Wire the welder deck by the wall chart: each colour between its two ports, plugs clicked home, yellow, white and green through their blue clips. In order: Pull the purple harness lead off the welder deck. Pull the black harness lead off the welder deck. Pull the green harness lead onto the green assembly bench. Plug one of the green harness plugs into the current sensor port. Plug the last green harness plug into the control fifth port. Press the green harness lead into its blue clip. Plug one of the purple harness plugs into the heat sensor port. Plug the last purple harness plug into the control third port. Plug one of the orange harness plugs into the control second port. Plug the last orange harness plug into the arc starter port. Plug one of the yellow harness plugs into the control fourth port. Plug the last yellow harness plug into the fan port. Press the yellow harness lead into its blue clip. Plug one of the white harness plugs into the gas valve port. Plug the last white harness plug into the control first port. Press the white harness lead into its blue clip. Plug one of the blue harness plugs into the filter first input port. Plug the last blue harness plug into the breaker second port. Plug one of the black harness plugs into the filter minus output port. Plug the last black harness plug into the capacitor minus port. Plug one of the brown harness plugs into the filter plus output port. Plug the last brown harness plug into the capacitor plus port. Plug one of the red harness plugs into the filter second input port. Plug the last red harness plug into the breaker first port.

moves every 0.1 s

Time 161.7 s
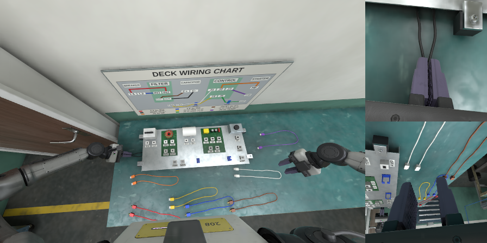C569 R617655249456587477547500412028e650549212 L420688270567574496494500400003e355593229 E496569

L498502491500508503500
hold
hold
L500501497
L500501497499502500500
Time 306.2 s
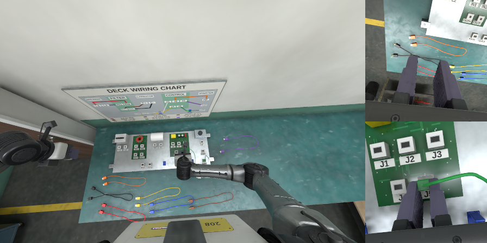C569 R500703268496584553600500507013e583654237 L386634258500600500600500507024e351564188 E496569

R500505500
R500506500
hold
hold
R500507500498500499500
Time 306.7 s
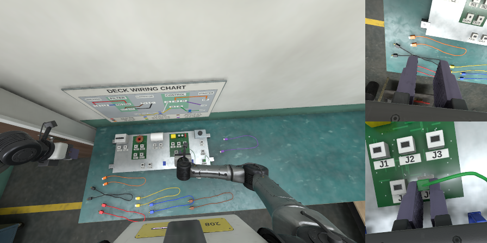C569 R500703268496584554600500507013e582654237 L386634258500600500600500507024e350565188 E496569

R500508500
hold
hold
hold
R500508500
R500511500
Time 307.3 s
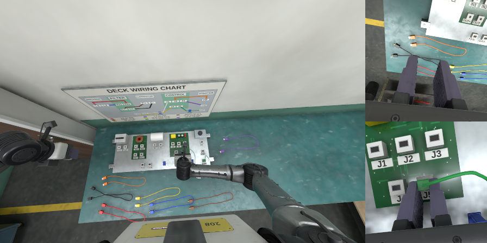C569 R500705268497584554600499507013e582654236 L386634258500600500600500507024e350565188 E496569

hold
hold
R500503500
R500498500
Re501498504
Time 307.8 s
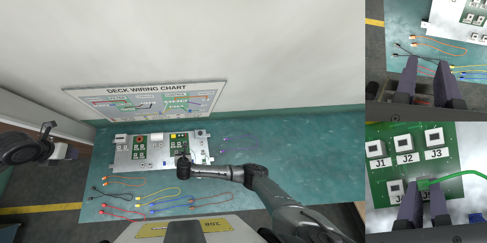C569 R500705268497585553600499507013e582654236 L386634258500600500600500507024e351565188 E496569

R500498500
hold
hold
R500498500500500500510
R500498500500500500505
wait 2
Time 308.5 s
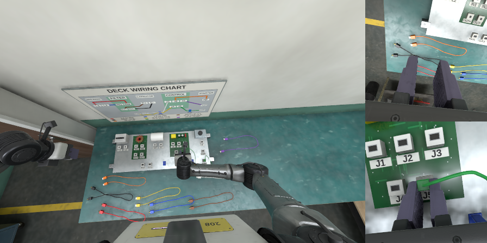C569 R500705268497585552600500507013e582654237 L386634258500600500600500507024e351564188 E496569

hold
hold
R500497497
R501490493
R501481488
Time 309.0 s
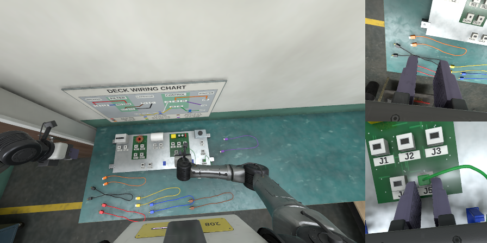C569 R500702266497585553600500507018e583654237 L386634258500600500600500507024e351565188 E496569

R503473485499500500500
R505464482495500500500e506498501
R509458481491500499500e507497504
R516460481484500499500e509496503
R523470479474501498500e513496500
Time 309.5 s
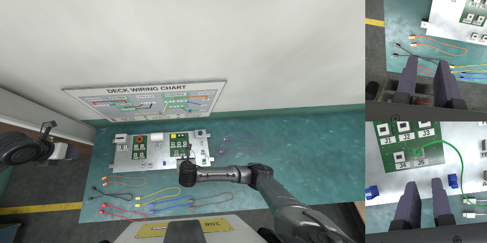C569 R505683257497593537600500507018e587653237 L386634258500600500600500507024e351564188 E496569

R528483479466501497500e516495498
R529494482464500497500
R527505483465500498500e519493501
R524517484467500498500e521487513
R519524488473500498500e517486515
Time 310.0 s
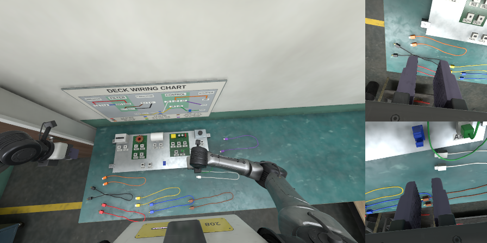C569 R519684248502598478600500507018e596649238 L386634258500600500600500507024e351564188 E496569

R511527493482500498500e508493506
R504522495490500499500e502499499
R501512497
hold
hold
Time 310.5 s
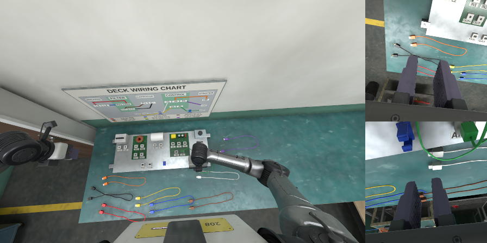C569 R521691246503594466600500507018e598648239 L386634258500600500600500507024e351565188 E496569

hold
R500504502505496501497
R501509503512492501497
R502515503518488503500
R503519504521485504500
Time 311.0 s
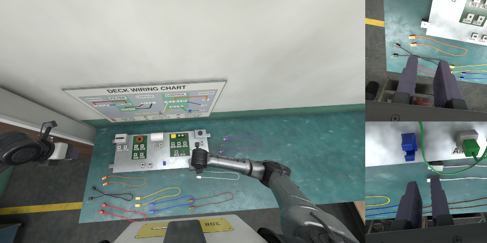C569 R521696247503599485598500520015e599647239 L386634258500600500600500507024e351565188 E496569

R502524503518487504500
R501528502512492503500
R500526501506496502500
R501520501
R500514501
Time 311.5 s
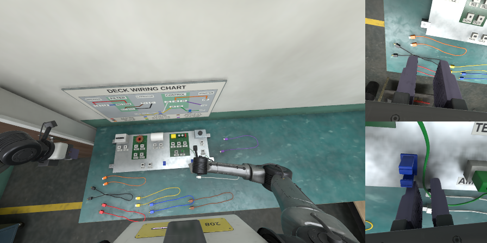C569 R522708248500600500595500531015e601648236 L386634258500600500600500507024e351565188 E496569

R500511500
R500506499
R500502500
hold
hold
R500502500500500500485
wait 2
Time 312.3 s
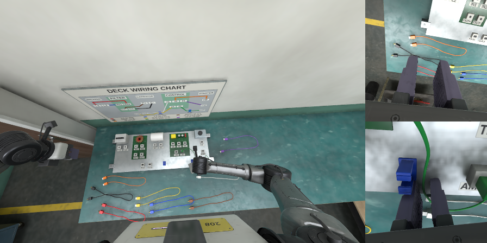C569 R522710248500600500595500531015e601648235 L386634258500600500600500507024e351565188 E496569

hold
hold
hold
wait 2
R500495500500501500500
R500487500500504500500
